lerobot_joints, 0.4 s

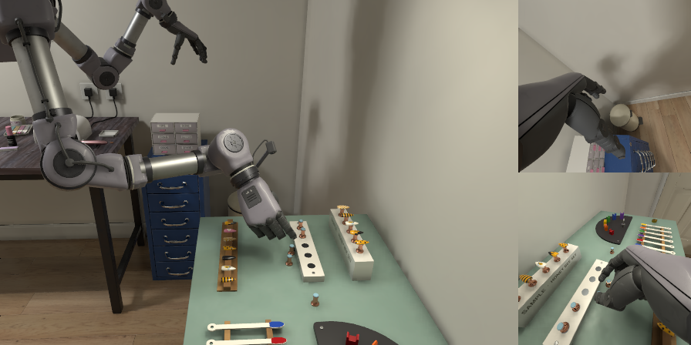R joints -3 28 91 -14 -75 130, 449 -562 865, 55 -9 -83, -34 -93 -12, 10, tips 15 29 124, 22 64 126, 5 44 74, -11 40 66, -27 38 59. L joints 32 18 117 -161 111 -171, 523 215 1116, 0 0 -100, -100 0 0, 96, tips 15 12 123, 26 -105 124, 5 -106 125, -16 -106 122, -40 -102 103. Torso joints 592. Base. Camera 36 -1140 1331, 46 78 -42, 87 -50 2
{"right_j1.pos": -2.8, "right_j2.pos": 27.6, "right_j3.pos": 90.6, "right_j4.pos": -13.8, "right_j5.pos": -74.6, "right_j6.pos": 130.0, "right_grip.pos": 11, "right_thumb_x.pos": 14.8, "right_thumb_y.pos": 28.7, "right_thumb_z.pos": 124.2, "right_index_x.pos": 22.0, "right_index_y.pos": 64.1, "right_index_z.pos": 125.6, "right_middle_x.pos": 5.0, "right_middle_y.pos": 43.6, "right_middle_z.pos": 73.8, "right_ring_x.pos": -11.3, "right_ring_y.pos": 40.0, "right_ring_z.pos": 65.9, "right_little_x.pos": -27.1, "right_little_y.pos": 37.8, "right_little_z.pos": 59.3, "left_j1.pos": 31.7, "left_j2.pos": 17.6, "left_j3.pos": 117.3, "left_j4.pos": -161.2, "left_j5.pos": 110.8, "left_j6.pos": -171.4, "left_grip.pos": 100, "left_thumb_x.pos": 15.0, "left_thumb_y.pos": 12.0, "left_thumb_z.pos": 123.1, "left_index_x.pos": 25.9, "left_index_y.pos": -105.4, "left_index_z.pos": 124.4, "left_middle_x.pos": 5.0, "left_middle_y.pos": -106.2, "left_middle_z.pos": 125.3, "left_ring_x.pos": -16.1, "left_ring_y.pos": -106.4, "left_ring_z.pos": 121.6, "left_little_x.pos": -39.7, "left_little_y.pos": -102.0, "left_little_z.pos": 103.2, "t1.pos": 592.4, "forward.pos": 0.0, "left.pos": 0.0, "turn_left.pos": 0.0}

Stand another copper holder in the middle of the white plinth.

{"right_j1.pos": -11.0, "right_j2.pos": 33.9, "right_j3.pos": 92.4, "right_j4.pos": -9.0, "right_j5.pos": -69.1, "right_j6.pos": 135.1, "right_grip.pos": 11, "right_thumb_x.pos": 15.0, "right_thumb_y.pos": 29.0, "right_thumb_z.pos": 124.3, "right_index_x.pos": 22.4, "right_index_y.pos": 64.1, "right_index_z.pos": 125.6, "right_middle_x.pos": 5.0, "right_middle_y.pos": 43.8, "right_middle_z.pos": 73.9, "right_ring_x.pos": -11.4, "right_ring_y.pos": 40.0, "right_ring_z.pos": 66.1, "right_little_x.pos": -27.2, "right_little_y.pos": 37.9, "right_little_z.pos": 58.5, "left_j1.pos": 31.7, "left_j2.pos": 17.5, "left_j3.pos": 117.3, "left_j4.pos": -161.3, "left_j5.pos": 110.7, "left_j6.pos": -171.5, "left_grip.pos": 100, "left_thumb_x.pos": 15.0, "left_thumb_y.pos": 11.9, "left_thumb_z.pos": 123.1, "left_index_x.pos": 25.9, "left_index_y.pos": -105.4, "left_index_z.pos": 124.4, "left_middle_x.pos": 5.0, "left_middle_y.pos": -106.2, "left_middle_z.pos": 125.3, "left_ring_x.pos": -16.1, "left_ring_y.pos": -106.4, "left_ring_z.pos": 121.6, "left_little_x.pos": -39.7, "left_little_y.pos": -102.0, "left_little_z.pos": 103.2, "t1.pos": 592.4, "forward.pos": 0.0, "left.pos": -0.1, "turn_left.pos": 0.0}
